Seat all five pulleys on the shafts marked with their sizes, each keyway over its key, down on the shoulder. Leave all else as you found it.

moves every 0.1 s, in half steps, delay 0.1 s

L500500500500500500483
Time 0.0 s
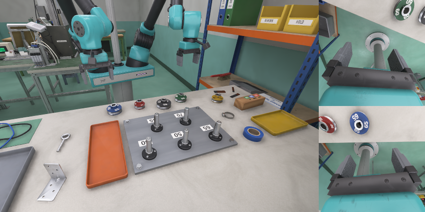C531 R436558402500600500412500453094 L538556452500600501412500453094

L508500493500494500500
L519500482500482500500
L530502472500470500500
L540502464500460500500
L548504458500452500500
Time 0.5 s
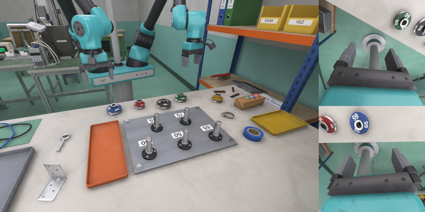C531 R436558402500600500412500453094 L543556447500600501421500439077

L552504452498448501500
L554508452498446501500
L554510452500446500500
L555514449500446500500
L554518452499446498500
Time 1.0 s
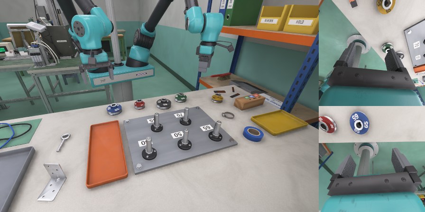C531 R436558402500600500412500453094 L559558433499600500465500406077

L551524453499446498500
L549530456500446500500
L545542460500446500500
L538552464499446498500
L527560475499448498500
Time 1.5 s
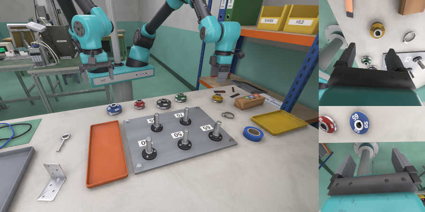C531 R436558402500600500412500453094 L571567422499600500511500401077

L516560485500454500500
L508552493498460501500
L503542497497468499500
L500528500499482498500
L498512501500494500500
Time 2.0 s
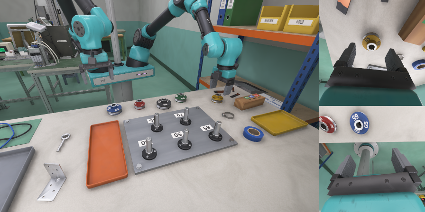C531 R436558402500600500412500453094 L574581419500600500547500412077

hold
hold
L500502500
L500518500
L499534498
L499540498
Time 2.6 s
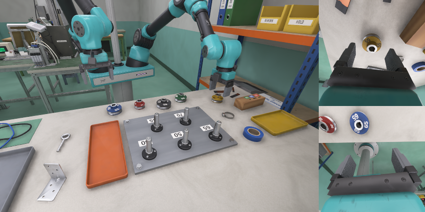C531 R436558402500600500412500453094 L574583420500600500548500412077

L499540498501500497490
L500534500
L498524501500500500500
L501514502
hold
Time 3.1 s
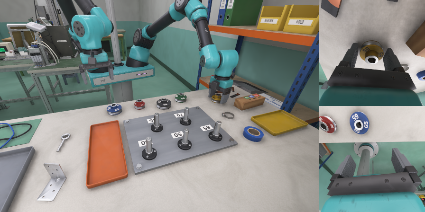C531 R436558402500600500412500453094 L574593419500600500548500412067

L500500500
L500500500500500500478
L500500500
hold
hold
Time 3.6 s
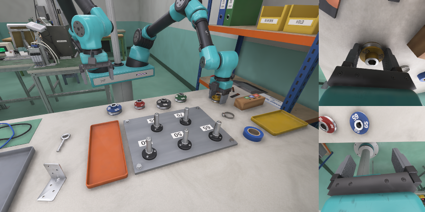C531 R436558402500600500412500453094 L574593419500600500548500412055

L499496498
L497474497500502500500
L492450495500506500500
L477432485500514500500
L461426470500520500500
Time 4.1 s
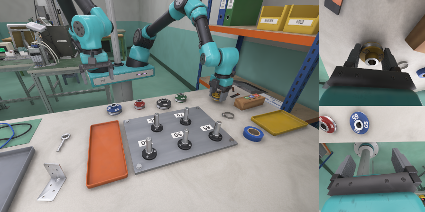C531 R436558402500600500412500453094 L573588419500600500547500411054

L443434457500522500500
L429450448500522500500
L420466443500522500500
L420474441500522500500
L418480441500522500500
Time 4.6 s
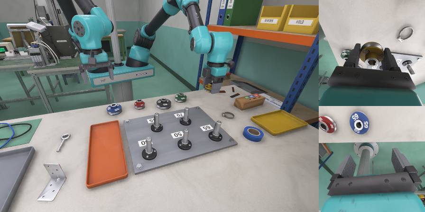C531 R436558402500600500412500453094 L557572407501600500528500404054

L414484438500522500500
L417488440500522500500
L416492438500524500500
L417494440500524500500
L414494438500522500500
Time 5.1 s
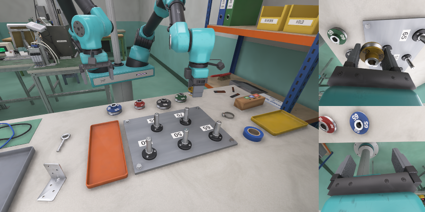C531 R436558402500600500412500453094 L532568388501600500504500400054

L414496438500522500500
L414500438500522500500
L418502441500522500500
L423502444500522500500
L431506449498520501500
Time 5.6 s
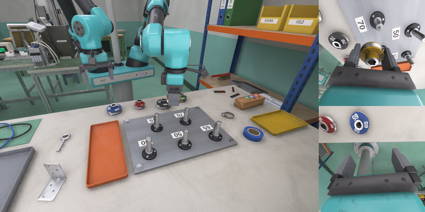C531 R436558402500600500412500453094 L512568373501600500485501401054

L444510459498516501500
L458514469500512500500
L471516479500508500500
L485512489500504500500
L497504497500502500500
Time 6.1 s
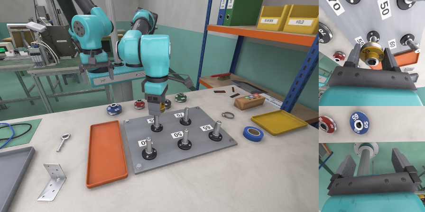C531 R436558402500600500412500453094 L498571363500600500472500404054

hold
hold
hold
L504498499
L506498498
L506502498
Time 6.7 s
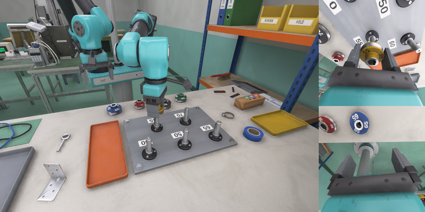C531 R436558402500600500412500453094 L498572362500600500471500404054

L501504497
L500508500
L500510500
L500510500
L500510500
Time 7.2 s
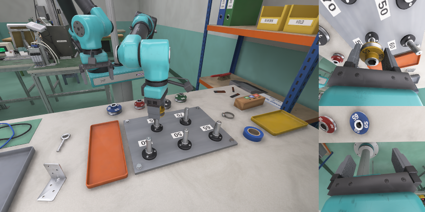C531 R436558402500600500412500453094 L498574362500600500471500404054

L500510500
L500510500
L500510500
L500510500
L500510500
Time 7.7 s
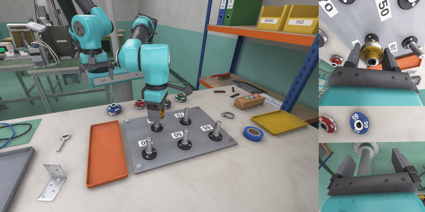C531 R436558402500600500412500453094 L498577362500600500471500404054

L500510500
L500510500
L500510500
L500510500
L500510500
